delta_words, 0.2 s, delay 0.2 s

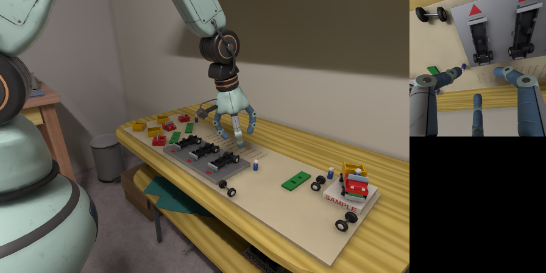R 91 275 614, 23 97 11, 0 -12 99, 66, tips 0 -41 147, 36 21 147, -35 20 146. Base. Camera 384, -1 41 91, 100 2 0

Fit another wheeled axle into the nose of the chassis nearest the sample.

R right 31 up 2 near 36 cw 42 open 1t500500500i500500500m500500500 B500500500
